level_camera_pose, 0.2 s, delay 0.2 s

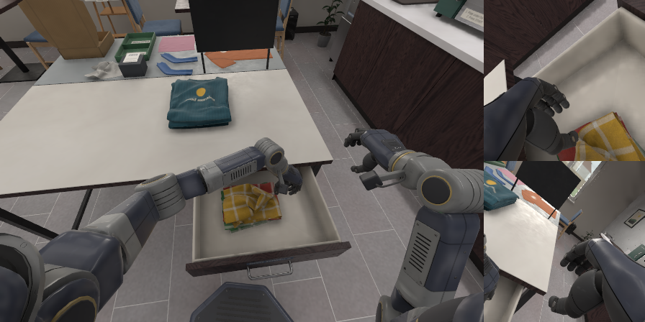R 290 409 337, -3 91 40, -7 -40 91, 52, tips 15 13 124, 21 80 126, 4 80 125, -13 81 122, -27 83 109. L 155 657 368, -16 99 -2, -97 -16 -16, 39, tips 15 -20 124, 21 -74 125, 4 -74 125, -12 -74 122, -28 -76 109. Base. Head 5 52. Camera 1430, 0 79 61, 100 0 0
R573602334497591540493460591052t500500500i500500500m500500500r500500500l500500500 L539664342484599498403484484039t500500500i500500500m500500500r500500500l500500500 B500500500 E500500

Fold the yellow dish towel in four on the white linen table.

Ri500501500l500501500 L539655341492600499402491481039t500501500r500499500
